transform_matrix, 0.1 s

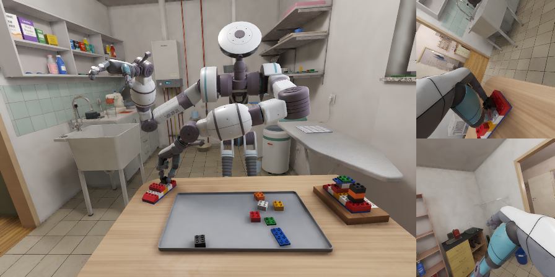R 567 -548 495, 82 20 -54, 45 -80 39, 119, tips 21 -14 152, 30 130 154, 6 130 155. L 599 -362 56, 38 -19 -91, 48 88 1, 13, tips 22 -33 153, 24 -78 155, 9 -56 78. Camera 1380 -53 482, -95 -12 -29, -11 99 -5
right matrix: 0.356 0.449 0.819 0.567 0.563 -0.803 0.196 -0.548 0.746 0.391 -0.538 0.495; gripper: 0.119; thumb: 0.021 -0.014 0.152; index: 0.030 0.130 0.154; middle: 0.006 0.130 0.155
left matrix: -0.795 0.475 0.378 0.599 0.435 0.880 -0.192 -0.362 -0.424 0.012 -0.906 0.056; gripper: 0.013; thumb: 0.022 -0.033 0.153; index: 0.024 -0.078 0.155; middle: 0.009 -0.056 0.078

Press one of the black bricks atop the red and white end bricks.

right matrix: 0.356 0.450 0.819 0.567 0.562 -0.803 0.196 -0.548 0.746 0.391 -0.539 0.495
left matrix: -0.795 0.474 0.378 0.599 0.434 0.880 -0.191 -0.362 -0.423 0.012 -0.906 0.055; gripper: 0.000; thumb: 0.026 -0.065 0.142; index: 0.029 -0.048 0.142
